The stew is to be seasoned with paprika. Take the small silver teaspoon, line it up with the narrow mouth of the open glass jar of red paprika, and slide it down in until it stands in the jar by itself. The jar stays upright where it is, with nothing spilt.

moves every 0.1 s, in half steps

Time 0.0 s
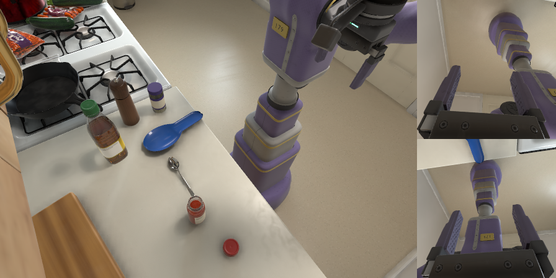C556 R485566392500600500447500585068e514543434 L554574335500600500447500585068e603554344

R504502506 L502498504
R504504506e494512494 L502502504
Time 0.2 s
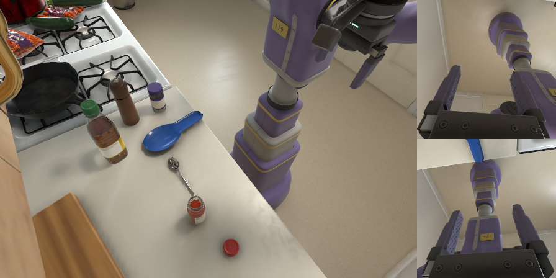C556 R485566392500600500447500585068e514543434 L554574335500600500447500585068e603554344

R502514506e484526497 L500512504e494512500
R502526506e478540499 L500524504e494524498
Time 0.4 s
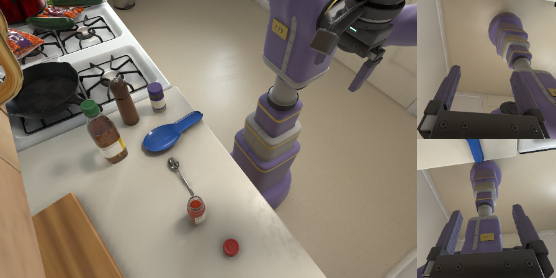C556 R485568392500600500447500585068e512545434 L554576335500600500447500585068e603555344

R502538504e478550499 L500534504e494534498
R502546506e478552503 L500544502e496542498
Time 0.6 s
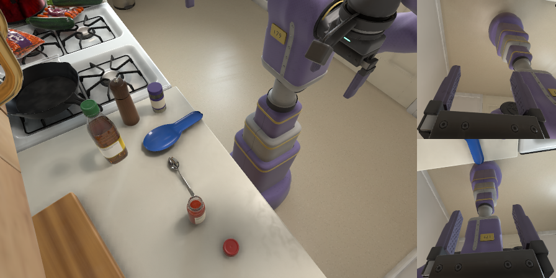C556 R484573392500600500447500585068e510550435 L554581335500600500447500585068e603559343

R502554506e479550509 L502552502e498546496
R504550506e486548503 L502546504e496544496
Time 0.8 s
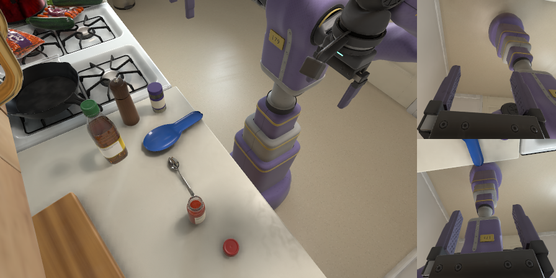C556 R484579392500600500447500585068e508555437 L554587335500600500447500585068e603564343

R504546504e490548497 L502542504e494542498
R502542506e492546496 L500542504e492540498
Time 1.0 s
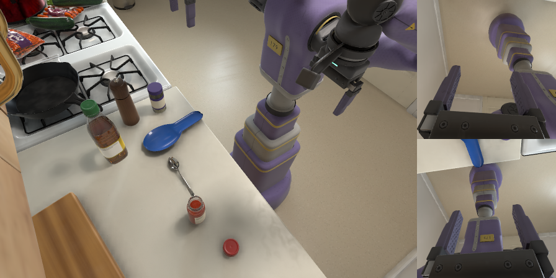C556 R484584392500600500447500585068e506560438 L553592335500600500447500585068e603569343

R502542506e494544496 L498542504500500498500e490540495
R504542504e492546496 L498544502e488542495
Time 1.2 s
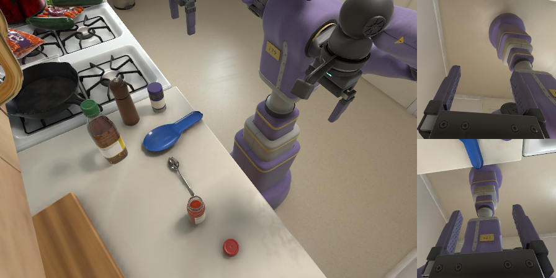C556 R484589392500600500447500585068e506565438 L553597335501600500447500585068e602574342

R504540504e492546494 L496544500502500498500e488542495
R502540506e494544494 L496544500e488540495
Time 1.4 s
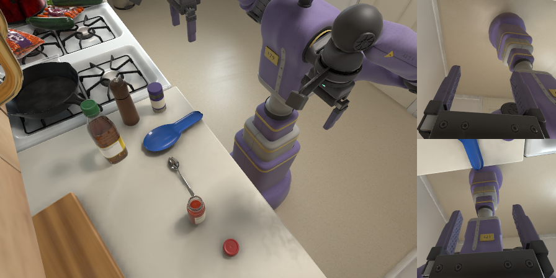C556 R484593392500600500447500585068e505570438 L552602334501600501447500585068e602579342

R502540506e494544494 L496544502500500498500e488540495
R504540504e492546494 L496544502500500498500e486540495
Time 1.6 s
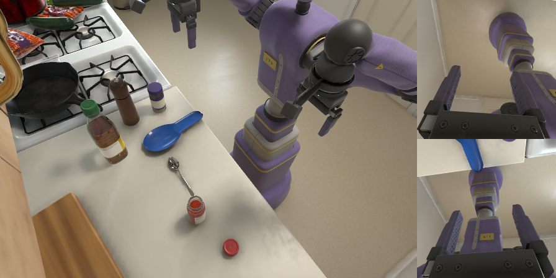C556 R484598392500600500447500585068e504574439 L552607334502600501447500585068e601583342

R504542504e490546495 L496546500502500498500e486542495
R502542504e492546496 L496546500502500498500e486542495
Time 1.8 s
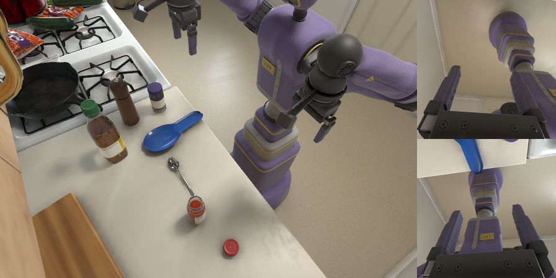C556 R484602392500600500447500585068e503579439 L551612334503600502447500585068e600588341

R502540506e494544496 L496546500500500498500e486542495
R504534506e497544492 L496540500500500498500e484540497
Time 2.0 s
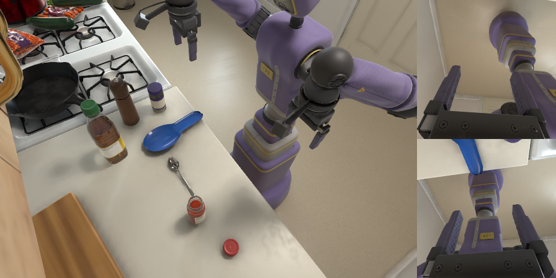C556 R484607392500600500447500585068e502584439 L551618333504600502447500585068e599593341

R504522506e499536488 L498528502500500498500e484530497
R504510504e501520490 L500512504
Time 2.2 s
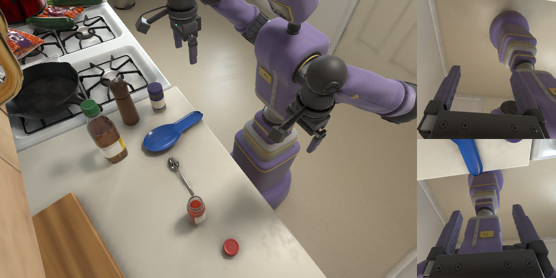C556 R484609392500600500447500585068e502588439 L550620333505600503447500585068e598597340

L500502504
hold
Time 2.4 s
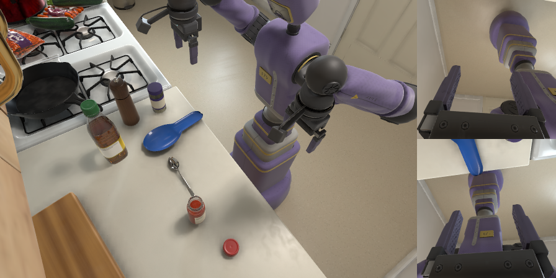C556 R485608392500600500447500585068e503588439 L550620333504600502447500585068e598597340

hold
hold
